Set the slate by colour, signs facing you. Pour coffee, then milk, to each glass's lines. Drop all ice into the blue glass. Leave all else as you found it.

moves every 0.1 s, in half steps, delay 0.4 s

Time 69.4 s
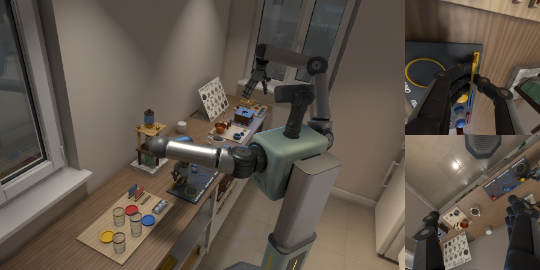C531 R591663641501600499413500450126t500425645i523574647m500574647r477574647e646600589 L486782582483596520413476542000t500508644i523493647m500493646r477492646e469678508

L488498503490500480500
L490500502491500482500
L491500504492500486500
L495502504493500492500
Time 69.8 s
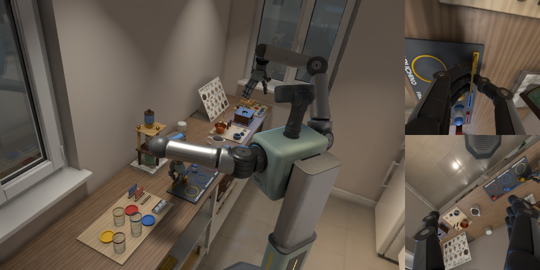C531 R591663641501600499413500450126t500425645i523574647m500574647r477574647e646600589 L483782583497599512410492543000t500508644i523493647m500493646r477492646e470678510

L501506502492500501500
L503508503491500506500
L504508505491500506500
L503508503491500506500
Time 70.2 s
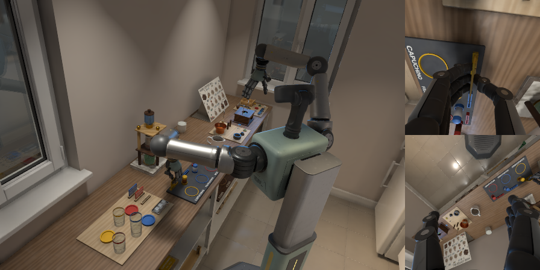C531 R591663641501600499413500450126t500425645i523574647m500574647r477574647e646600589 L481782584510599505410507543000t500508644i523493647m500493646r477492646e471678513

L503508501
L502506499
hold
Lt500478488m500514494r500514494
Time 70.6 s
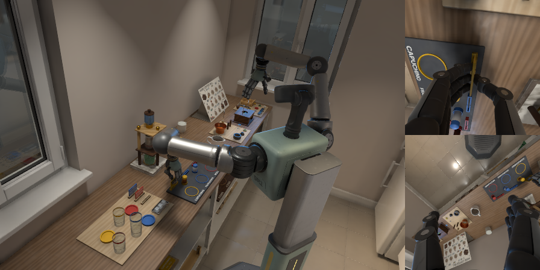C531 R591663641501600499413500450126t500425645i523574647m500574647r477574647e646600589 L481784584508600499410507543000t500508644i523493647m500493646r477492646e473679520

hold
hold
Lt500486493i500508496m500508496r500508496
Lt500498499i500502499m500501499r500501499
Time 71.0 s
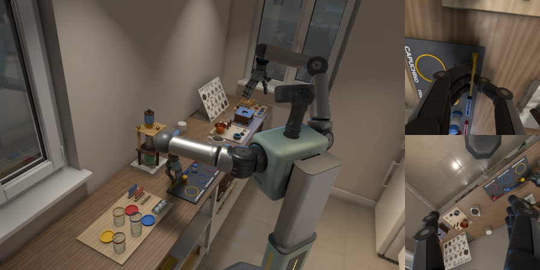C531 R591663641501600499413500450126t500425645i523574647m500574647r477574647e646600589 L482785585506600498410507543000t500508644i523493647m500493646r477492646e473679520

L501502497t500501500i500499500m500499500r500499500
hold
Lt500501500i500499500m500499500r500499500
Li500499500
Lt500504500i500496500m500496500r500496500
Lt500508500i500493500m500493500r500494500
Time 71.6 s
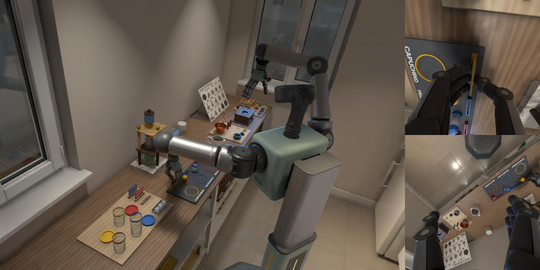C531 R591663641501600499413500450126t500425645i523574647m500574647r477574647e646600589 L481785585506600498410507543001t500510645i523492647m500491646r477491646e473679521

Lm500494500
Lt500504500r500497500
Lm500499500
hold
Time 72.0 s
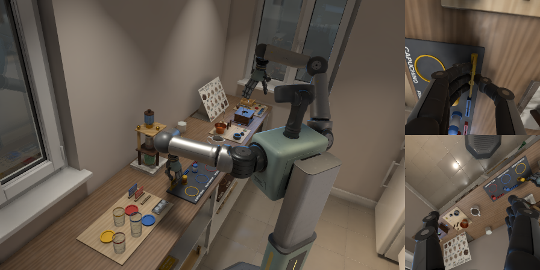C531 R591663641501600499413500450126t500425645i523574647m500574647r477574647e646600589 L481786584506600498410507543006t500512645i523489647m500489646r477488647e473679520

L503494501
L502488499
L501480497e501486502
L496470495502500499500
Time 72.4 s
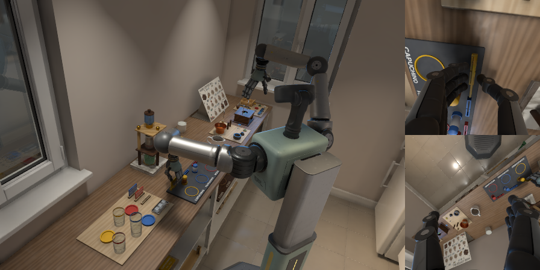C531 R591663641501600499413500450126t500425645i523574647m500574647r477574647e646600589 L481786584506600498410507543016t500517645i523484647m500484646r477484647e473679520

L485460489t500501500m500499500r500499500
L465456478504500500500
L445460466508502499500
L425470453510502498500
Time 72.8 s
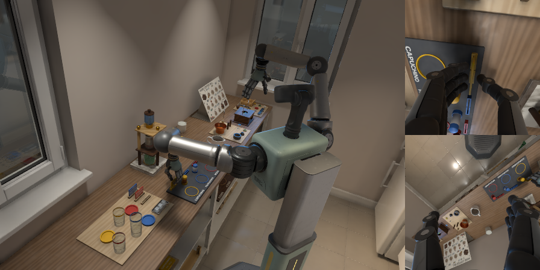C531 R591663641501600499413500450126t500425645i523574647m500574647r477574647e646600589 L481784584506600498410507543016t500517645i523484647m500484646r477484647e473678520

L408478445512502497500
L400488439513502499500
L398496440513504499500e491502437
L403504442513504499500e498502453
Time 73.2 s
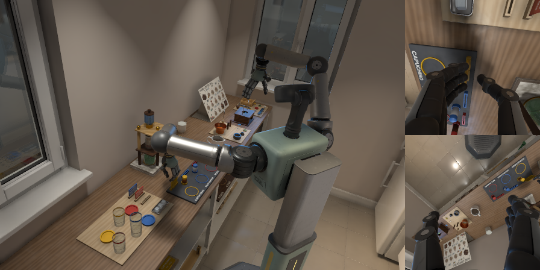C531 R591663641501600499413500450126t500425645i523574647m500574647r477574647e647600589 L472774579507600502410505544017t500518645i523484647m500483646r477483647e469673507

L409512446513502499500
L428518456510500498500
L450518468506500500500
L474514483504502500500
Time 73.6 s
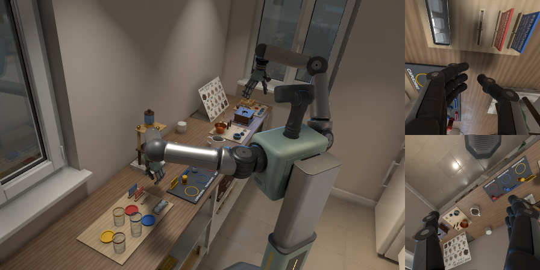C531 R591663640501600499413500450126t500425645i523574647m500574647r477574647e646600589 L453773568508599510411503546018t500518645i523484647m500483646r477483647e467674495

L490508491
hold
L502498499
hold
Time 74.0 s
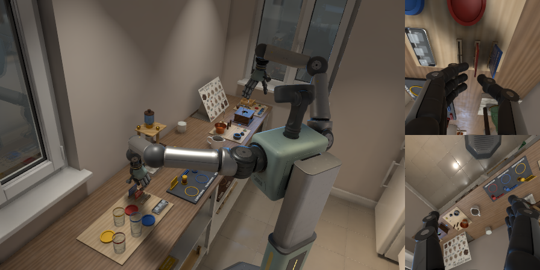C531 R591663640501600499413500450126t500425645i523574647m500574647r477574647e647600589 L436776559510598518412501547018t500518645i523484647m500483646r477483647e467676489

hold
hold
hold
L506498500
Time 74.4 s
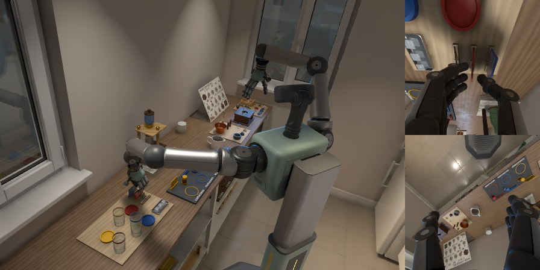C531 R591663641501600499413500450126t500425645i523574647m500574647r477574647e647600589 L434778558510598519412500548018t500518645i523484647m500483646r477483647e467676488

hold
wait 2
L502502499500498500500
L504506500
L504514500501498502500
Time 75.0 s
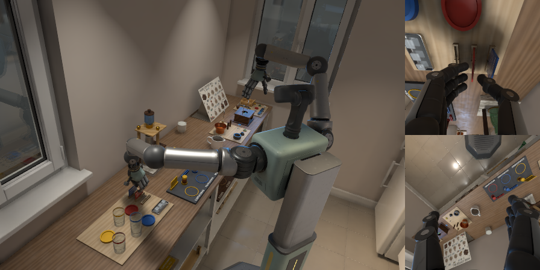C531 R591663641501600499413500450126t500425645i523574647m500574647r477574647e646600589 L435778558510598518412500548018t500518645i523484647m500483646r477483647e467676488

L504522498501498502500
L505526496
L504524498500498500500
L502516499
L503508501
